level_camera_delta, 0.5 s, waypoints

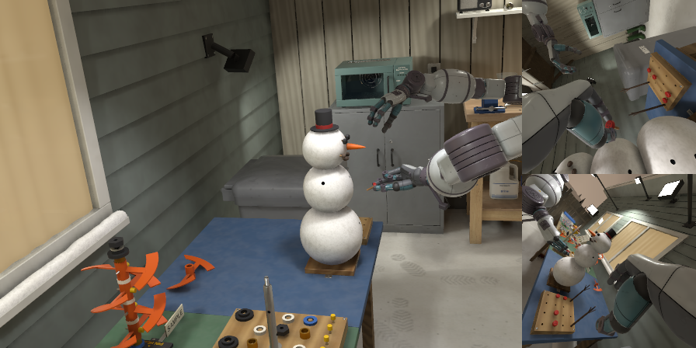R 423 558 2143, -53 83 -17, -55 -50 -67, 78, tips 21 9 153, 30 107 154, 6 107 154. L 338 675 1778, -96 23 14, -11 12 -99, 7, tips 21 -39 153, 23 -77 155, 9 -56 79. Base. Camera 914, -3 32 95, 99 10 0

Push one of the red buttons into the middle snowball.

R500500500500500500499t500500500m500499500 L485447422497516549493t501490497i501510497m500500500 B500500500
